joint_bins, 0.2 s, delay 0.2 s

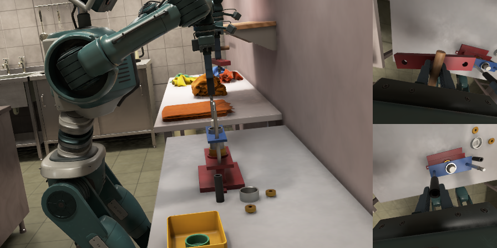R joints 113 4 -93 89 -67 90 -95, 385 67 330, 0 -1 -100, 0 -100 1, 22. L joints 134 55 -117 100 -65 96 -140, 433 295 369, -1 0 -100, -1 -100 0, 22. Torso joints 399. Base. Camera 320 -1335 496, -2 97 -22, 99 -1 -11

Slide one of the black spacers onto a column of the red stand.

128 128 128 128 128 128 128 1 128 128 128 128 128 128 128 0 128 128 128 128
